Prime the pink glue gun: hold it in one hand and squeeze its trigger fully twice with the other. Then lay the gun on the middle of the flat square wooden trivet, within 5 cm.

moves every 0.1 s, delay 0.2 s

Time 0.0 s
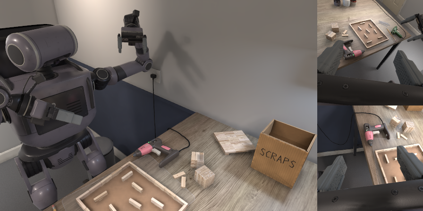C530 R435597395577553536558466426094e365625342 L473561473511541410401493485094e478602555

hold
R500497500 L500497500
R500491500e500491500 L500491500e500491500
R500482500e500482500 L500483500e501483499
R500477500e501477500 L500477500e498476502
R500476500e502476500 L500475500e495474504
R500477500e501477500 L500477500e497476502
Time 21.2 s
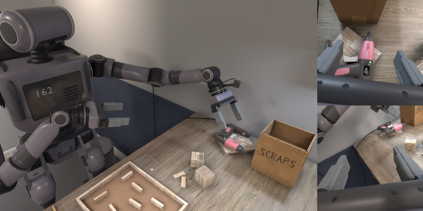C530 R471605416590519540538512408082e373640367 L575621428538578450422499438094e499600496

hold
hold
hold
hold
hold
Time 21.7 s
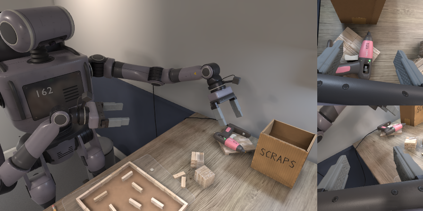C530 R471605416590519540538512408082e373640367 L575620428538578450422499438094e499600497

hold
hold
hold
hold
hold
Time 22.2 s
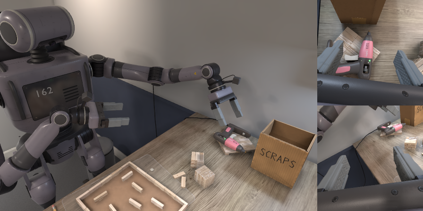C530 R471605416590519540538512408082e373640367 L575620428538578450421499438094e499600496

hold
hold
hold
hold
hold
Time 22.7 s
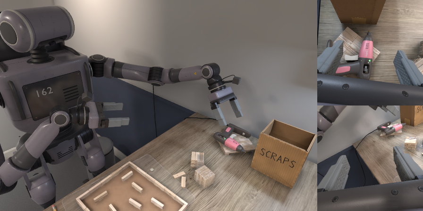C530 R471605416590519540538512408082e373640367 L575620428538578450421499438094e499600496

done
